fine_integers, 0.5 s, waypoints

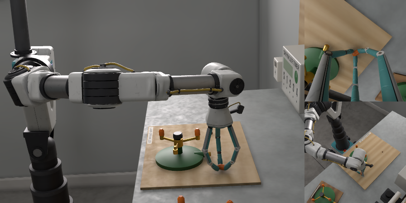R 632 -302 26, 1 0 -100, -4 -100 0, 14, tips 0 -13 199, 11 6 199, -12 7 199. Base. Camera 451 -1544 718, -1 94 -35, 100 -2 -8
63209,-30233,2648,-31363,576,-108,1355,0,-1255,19891,1122,637,19883,-1203,729,19911,0,0,0

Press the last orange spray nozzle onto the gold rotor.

62984,-30673,2102,-31323,-1340,-85,0,0,-164,19539,-166,-78,19409,180,-122,19329,-4,9,-1
